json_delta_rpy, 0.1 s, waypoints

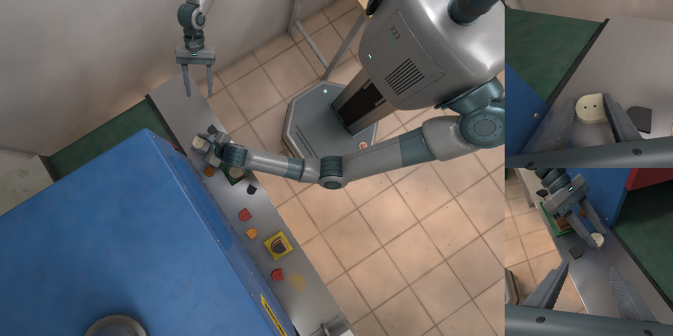R 594 -345 135, 39 56 -73, 82 -57 0, 68. L 705 -219 18, 39 -62 -68, -85 -53 0, 50. Base. Camera 640 79 1143, -6 -8 -100, -84 54 1

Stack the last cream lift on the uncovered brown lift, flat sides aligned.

{"right": {"position": {"x": 0.7, "y": -0.8, "z": 0.2}}, "left": {"position": {"x": -1.7, "y": 2.2, "z": 9.5}, "grip": 0.31}, "base": {"forward": 0.3, "left": -0.6, "turn_left": 0.0}}
